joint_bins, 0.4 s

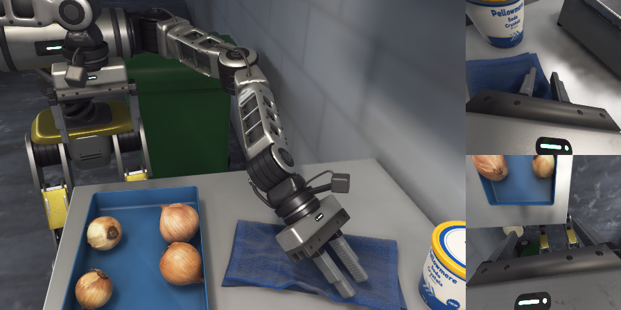R joints 121 5 -101 84 -59 87 -105, 401 44 1050, 0 0 -100, 0 -100 0, 110. L joints 87 27 -101 42 -131 45 66, 754 356 921, 73 35 -59, 43 -90 0, 30. Torso joints 363. Camera 1035 47 1390, -78 31 -55, 36 93 2

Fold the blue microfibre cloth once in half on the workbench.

128 128 128 128 128 128 128 255 120 120 129 110 130 118 124 46 128
